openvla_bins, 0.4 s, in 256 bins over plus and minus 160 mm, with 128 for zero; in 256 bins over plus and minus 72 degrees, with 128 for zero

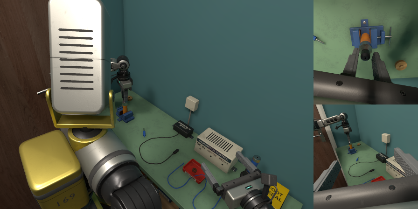R 196 171 581, -31 -51 80, 95 -22 23, 110. L -181 -40 1097, -6 81 59, -46 -55 70, 27. Base. Camera 766, 6 -81 -59

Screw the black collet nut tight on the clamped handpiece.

128 128 128 128 128 128 255 128 128 128 130 101 109 63 128 128 128
